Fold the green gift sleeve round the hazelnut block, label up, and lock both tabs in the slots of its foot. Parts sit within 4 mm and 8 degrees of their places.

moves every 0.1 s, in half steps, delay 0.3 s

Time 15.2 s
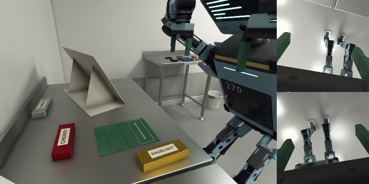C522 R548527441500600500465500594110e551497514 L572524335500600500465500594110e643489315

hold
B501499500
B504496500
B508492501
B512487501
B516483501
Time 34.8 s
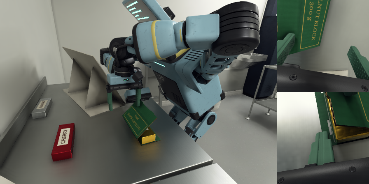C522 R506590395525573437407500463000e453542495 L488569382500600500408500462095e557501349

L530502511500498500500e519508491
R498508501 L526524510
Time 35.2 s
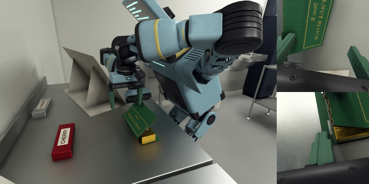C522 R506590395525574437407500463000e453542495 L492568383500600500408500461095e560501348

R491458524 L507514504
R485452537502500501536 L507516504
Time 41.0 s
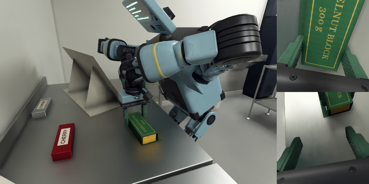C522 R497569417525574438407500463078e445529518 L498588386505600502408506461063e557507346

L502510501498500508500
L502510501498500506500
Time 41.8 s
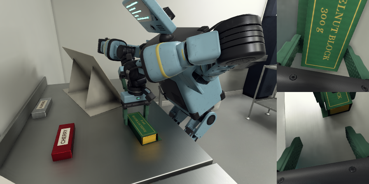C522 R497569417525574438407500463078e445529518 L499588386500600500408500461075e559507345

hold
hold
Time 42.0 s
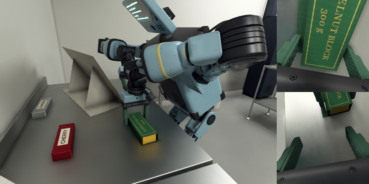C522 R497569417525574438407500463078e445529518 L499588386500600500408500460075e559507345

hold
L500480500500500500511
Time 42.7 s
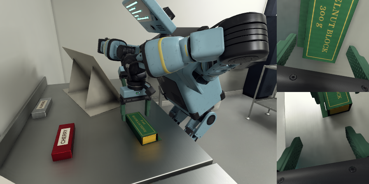C522 R497569417525574438407500463078e445529519 L499579386500600500408500461094e562505346

L519428508e522482509
L515450507
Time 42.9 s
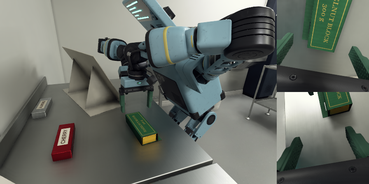C522 R497569417525574438407500463078e445529519 L500571387499600500408500461100e564503346

L510476503
L504492501
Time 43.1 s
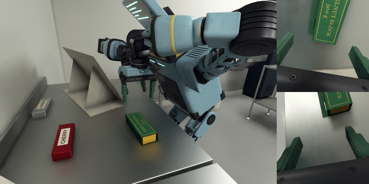C522 R497569417525574438407500463078e445529519 L502560388499600500408499461100e569500348

hold
hold
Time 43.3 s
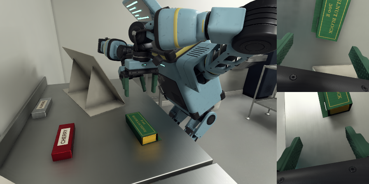C522 R497569417525574438407500463078e445529519 L504557388499600500408500461100e570499348

hold
hold
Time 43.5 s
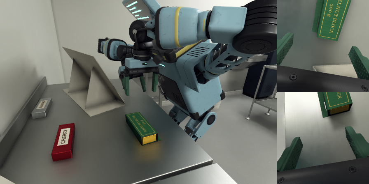C522 R497569417525574438407500463078e445529519 L504557388500600500408500461100e570499348

hold
hold
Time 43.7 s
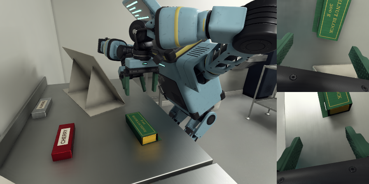C522 R497569417525574438407500463078e445529519 L504557388500600500408500461100e570499348

hold
hold
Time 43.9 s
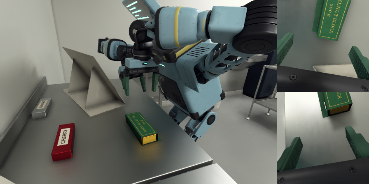C522 R497569417525574438407500463078e445529519 L504557388500600500408500461100e570499348

hold
hold
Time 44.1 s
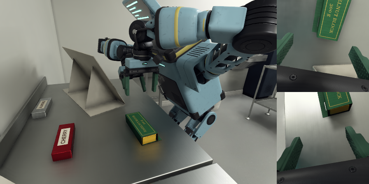C522 R497569417525574438407500463078e445529519 L504557388500600500408500461100e570499348

done
